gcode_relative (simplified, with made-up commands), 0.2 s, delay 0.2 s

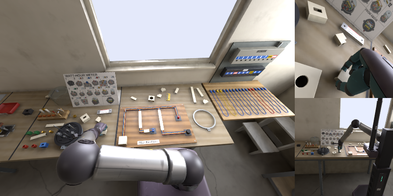R 360 478 869, 0 0 -100, 100 2 0, 13, tips 15 26 125, 15 66 126, 6 43 75, -10 40 66, -22 39 59. Base. Head -4 51. Camera 17 152 1672, 63 -5 -77, -7 -100 0

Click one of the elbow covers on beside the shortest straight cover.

G91 G1 X-0.7 Y-4.7 Z21.3 A0.4 B-0.5 C-3.5 S0.0
M100 (thumb) 0.1 5.2 -2.1
M100 (index) 0.1 -4.3 -2.1
M100 (middle) 0.0 0.1 -1.6
M100 (ring) 0.0 0.0 -1.0
